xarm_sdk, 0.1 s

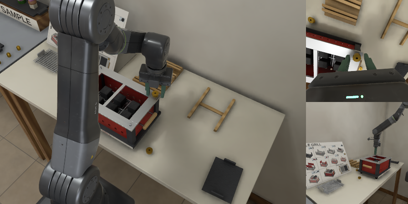R 510 24 156, 0 0 -100, 38 -92 0, 44. Base. Camera -95 -343 984, 53 33 -78, 55 -84 2
arm.set_servo_cartesian([510.4, 23.9, 155.8, 179.8, 0.0, 22.3])
arm.set_gripper_position(337)
base.move(0.0, 0.0, 0.0)

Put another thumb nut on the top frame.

arm.set_servo_cartesian([509.0, 23.8, 177.0, 179.8, 0.1, 24.8])
base.move(0.0, 0.1, 0.0)
